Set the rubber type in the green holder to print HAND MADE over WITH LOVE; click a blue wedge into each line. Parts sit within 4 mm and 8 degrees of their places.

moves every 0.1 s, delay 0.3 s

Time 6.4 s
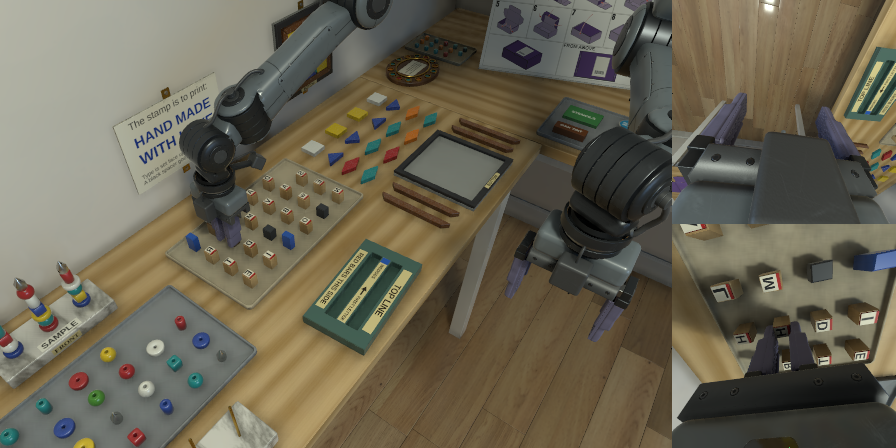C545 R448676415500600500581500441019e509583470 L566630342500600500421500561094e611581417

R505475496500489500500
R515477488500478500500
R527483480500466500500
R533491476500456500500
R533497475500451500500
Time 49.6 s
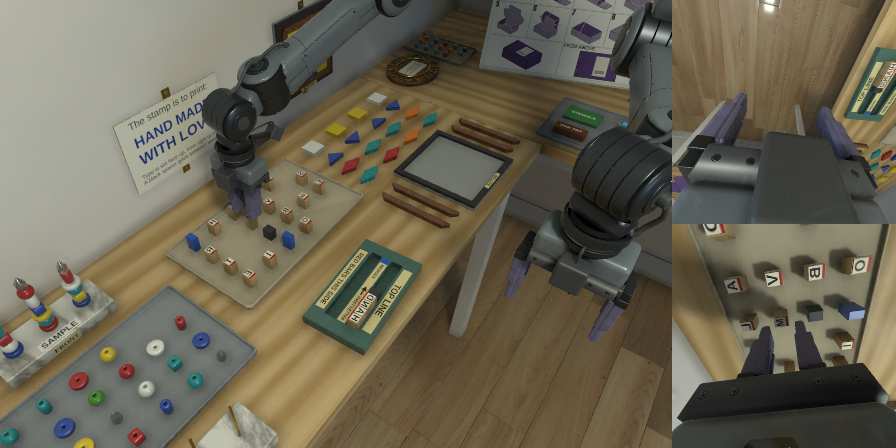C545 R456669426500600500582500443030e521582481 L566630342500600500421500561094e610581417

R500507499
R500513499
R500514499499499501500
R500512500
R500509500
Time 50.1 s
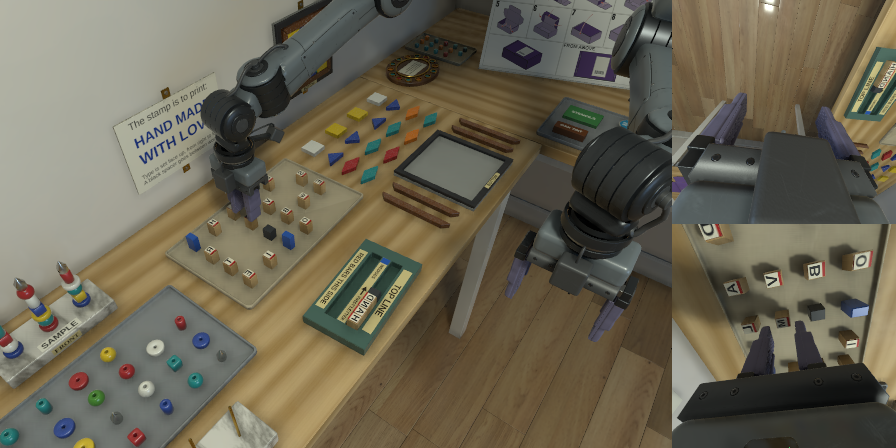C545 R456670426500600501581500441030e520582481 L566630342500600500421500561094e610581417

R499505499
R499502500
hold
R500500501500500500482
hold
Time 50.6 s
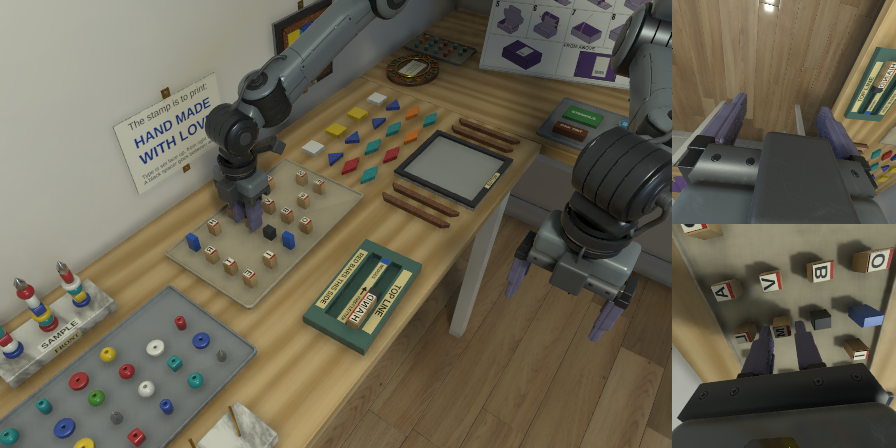C545 R456675426500600500581500442030e518583480 L566630342500600500421500561094e610581417

hold
hold
hold
hold
R500500500500500500492
hold
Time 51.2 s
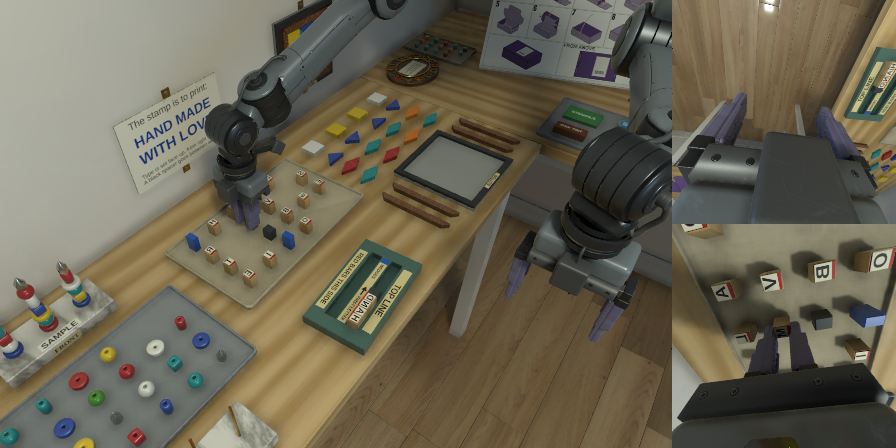C545 R456676426499600500581500442019e518583480 L566630342500600500421500561094e610581417

hold
R500496500
R501490500500499500500
R502482499500495500500
R505476496500490499500
R516477489501478499500
R528482483501465500500
R534490480500456500500
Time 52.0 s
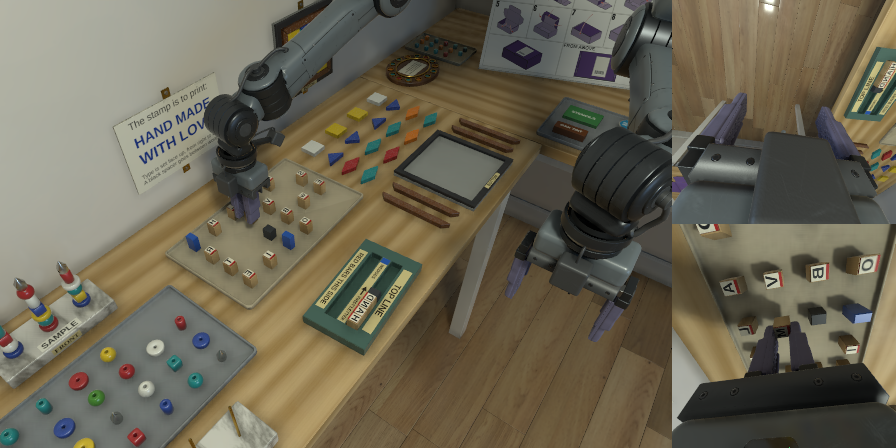C545 R456670426499600499584500446019e520582481 L566630342500600500421500561094e610581417

R535497478499451500500
R536500477499449499500
R537500477500448499500
R537500477500448500500
R536500477500449500500
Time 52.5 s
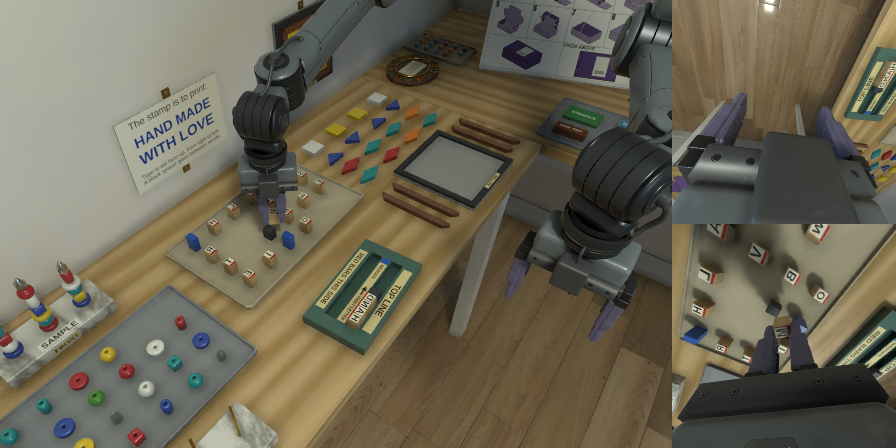C545 R472663415499600500598501519019e517581489 L566630342500600500421500561094e610581417

R536500477500449499500
R536500476500449499500e482501481
R536500477500449499500e483500477
R537500477500449499500e483499473
R536500477500449500500e484499469
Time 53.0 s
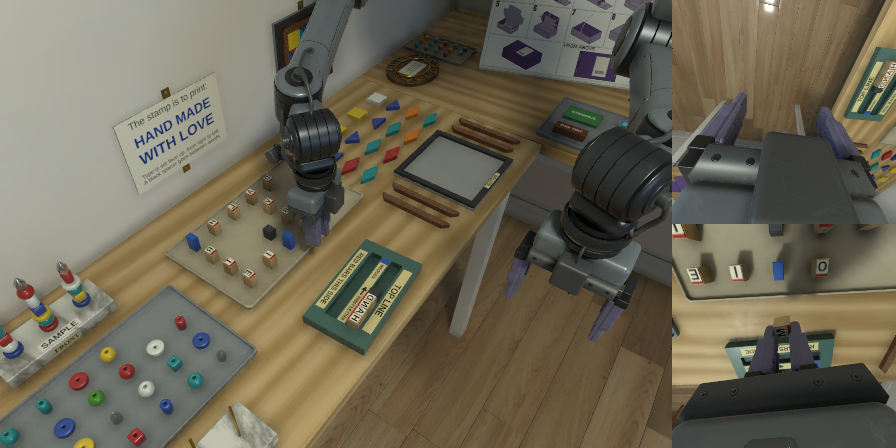C545 R492663403499600500539500592019e504581487 L566630342500600500421500561094e610581417

R535501478500449500500
R531502481500452499500
R525504484500458499500
R517506489500470499500
R509506494500482500500
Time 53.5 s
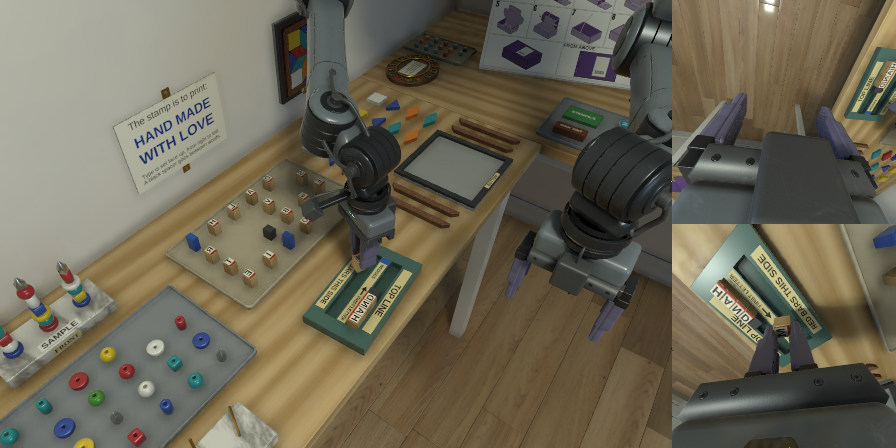C545 R512664391499600500445500583019e495581471 L566630342500600500421500561094e611581417

R503503498500491500500
R501501500
R500500500
hold
R500501500
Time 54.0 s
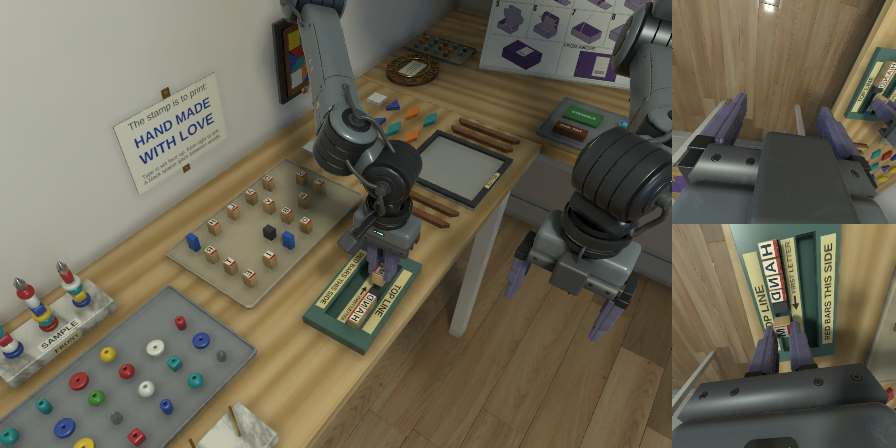C545 R518666386500600500416500554019e490579460 L566630342500600500421500561094e611581417

R500505500
R500510500
R500513501
R500512500
R500511500
R500509499
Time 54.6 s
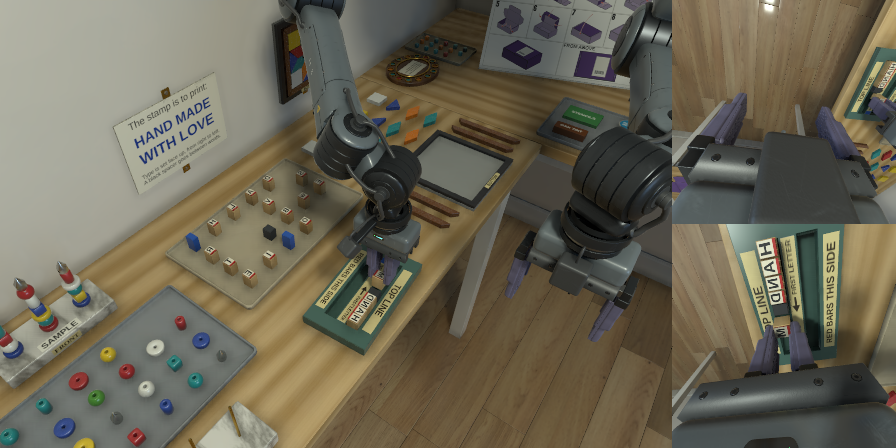C545 R518669387500600500416500554019e490578459 L566630342500600500421500561094e610581417

R500508500
R500506500
R500503500
hold
hold
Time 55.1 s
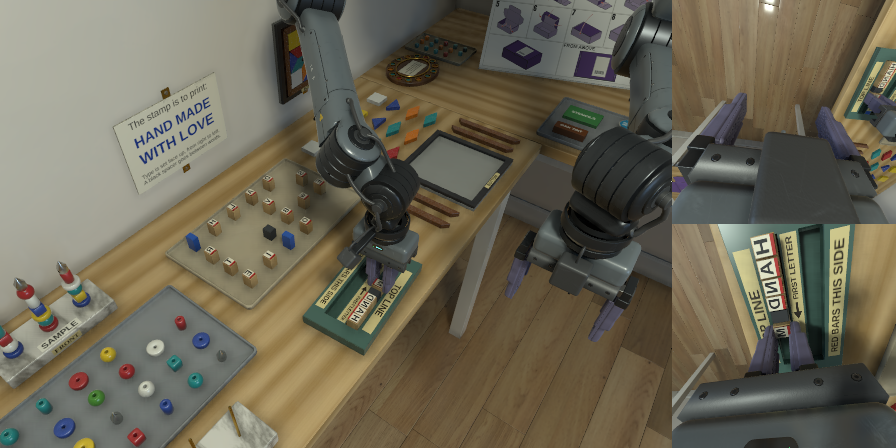C545 R518675386500600500416500554019e489578457 L566630342500600500421500561094e611581417

R500500500
hold
hold
hold
R500500500500500500511
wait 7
R500495500
R499490501500502500500
R493485506500508500500
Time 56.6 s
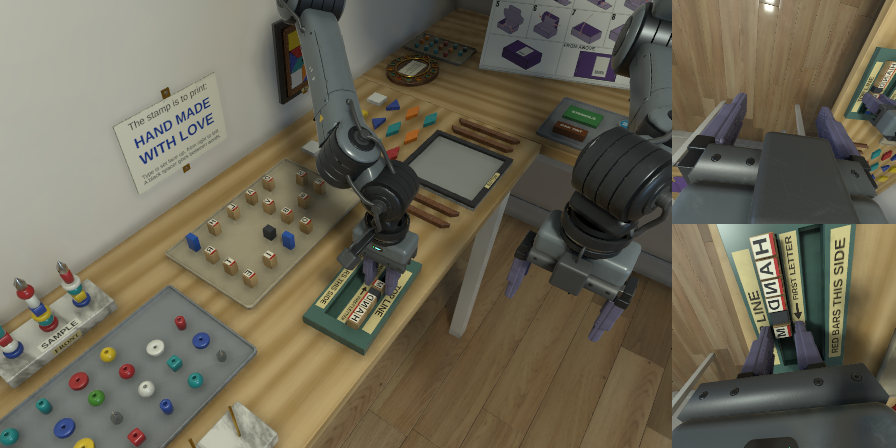C545 R518675386500600500416500554030e489578456 L566630342500600500421500561094e610581417

R485483513500516500500
R475488522500528500500
R468495528500539500500
R465499531500546500500
R465500531500549500500e515501544
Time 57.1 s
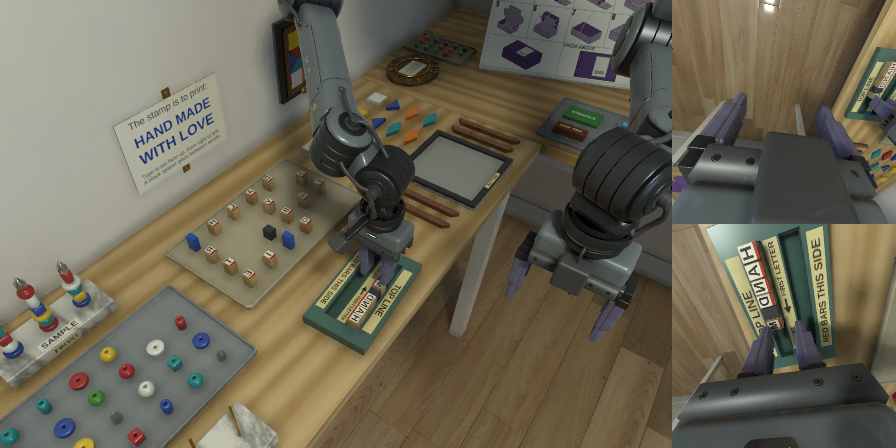C545 R515669389500600500423500564030e489579463 L566630342500600500421500561094e610581417

R465501531500550500500
R466501531500550500500
R465500530500550500500
R465500530500550500500
R465500530500550500500
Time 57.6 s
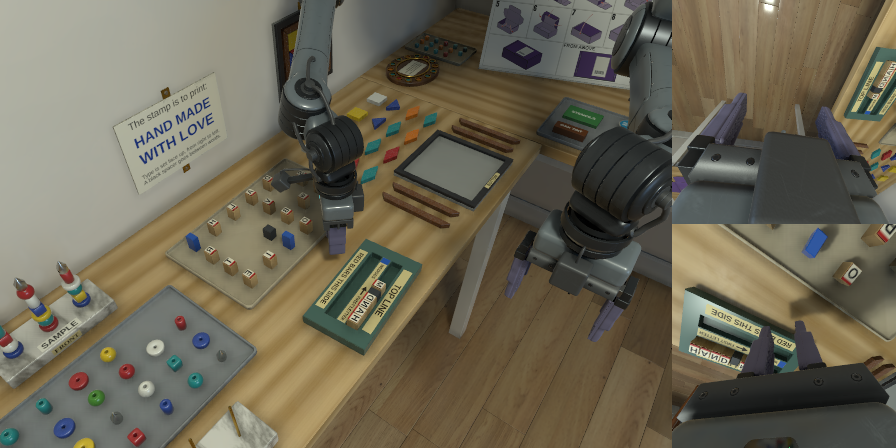C545 R499667404500600500489500599030e495580486 L566630342500600500421500561094e610581417

R465500530501550501500
R465500529501550501500e532500504
R466500529500549500500
R466500530500549500500
R465500529500549501500
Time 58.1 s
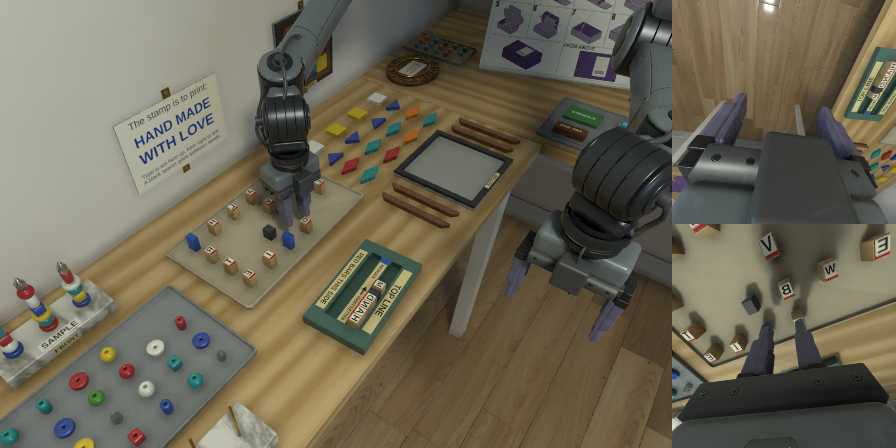C545 R480667421501600499575500566030e510579498 L566630342500600500421500561094e610581417

R468501526500546501500
R473502522501540500500
R481503515501529500500
R489503508500518501500
R496502503500508501500
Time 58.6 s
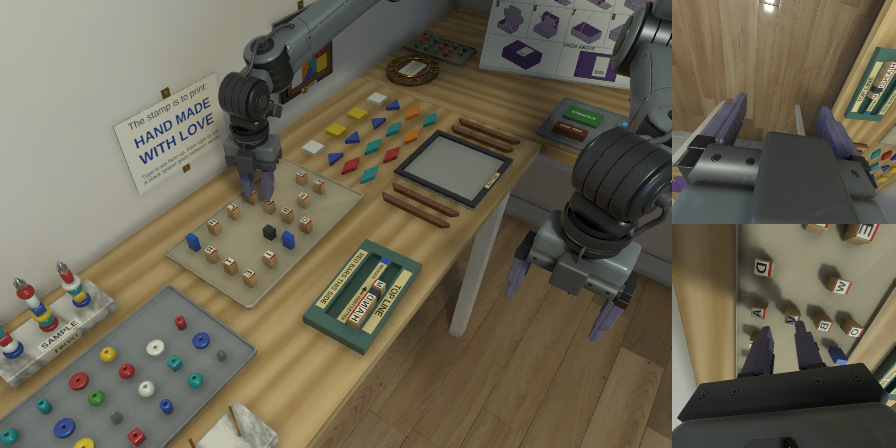C545 R459667439500600499595500469030e524580492 L566630342500600500421500561094e611581417

R499501500
hold
hold
R500506500
R499512500
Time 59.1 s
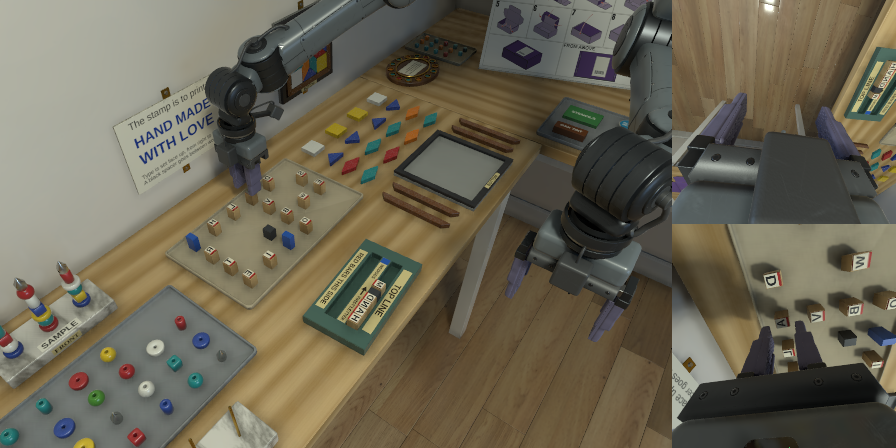C545 R454669444500600500581500441030e525581488 L566630342500600500421500561094e611581417

R499514499
R500512499
R500509500
R500505500
R500502500
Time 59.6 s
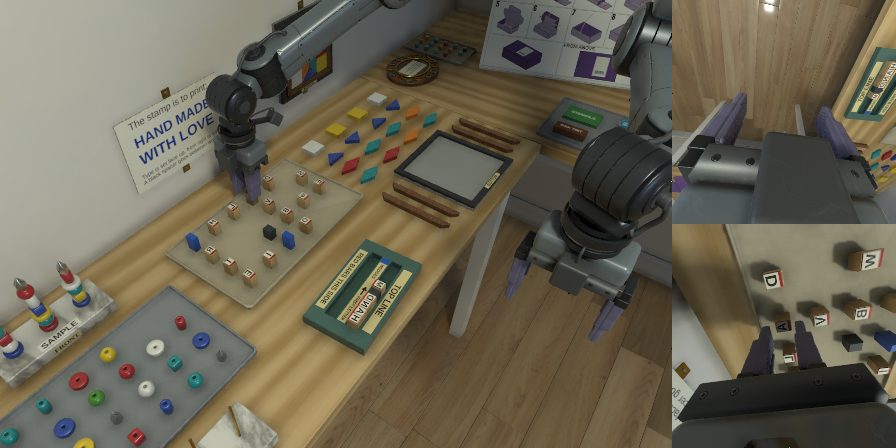C545 R454673444500600500581500442030e523581488 L566630342500600500421500561094e611581417

hold
R500500500500500500482
hold
hold
hold
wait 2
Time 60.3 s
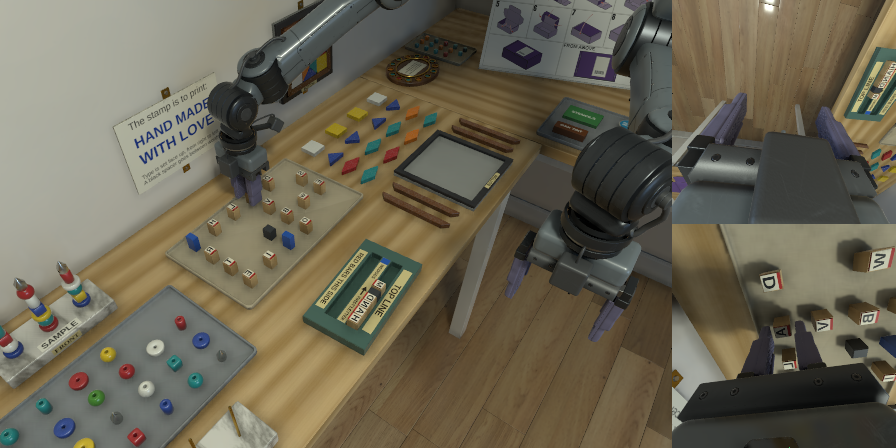C545 R454676444500600500581500442030e522581488 L566630342500600500421500561094e611581417

hold
R500500500500500500492
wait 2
R500495500
R500488500500499500500
R504479497500495500500
R510473492500488500500
